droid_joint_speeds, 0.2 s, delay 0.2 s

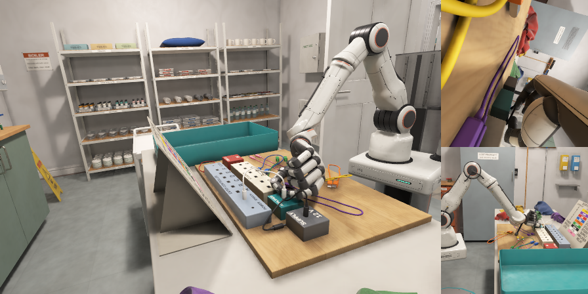R joints 14 26 117 -46 -66 -23, 758 12 74, 94 -3 -34, 6 100 7, 7, tips 25 46 155, 25 87 156, 9 62 105, -14 57 92, -30 56 84. Torso joints 390. Base. Camera 1209 407 388, -53 -80 -29, -82 57 -6

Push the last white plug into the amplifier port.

[0.05, -0.31, 0.32, -0.04, -0.04, 0.02, 0.96, 0.005, -0.001, 0.000, -0.002, -0.005, 0.002, 0.000, 0.000, 0.000, 0.000, 0.000, 0.000, 0.000, 0.000, 0.000, 0.000, 0.000, 0.000, 0.00]
